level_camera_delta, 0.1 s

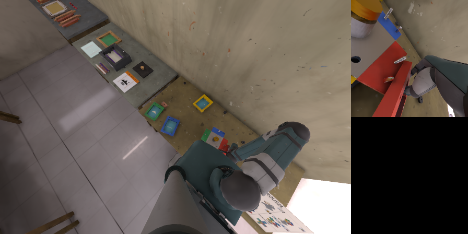R 460 1010 98, 15 98 -13, 65 0 76, 15, tips 15 26 124, 15 68 125, 6 44 74. Base. Camera 1892, 0 93 36, 100 0 0

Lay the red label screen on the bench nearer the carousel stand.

R500500500500500500492t500505500i500496500m500500500 B500500500
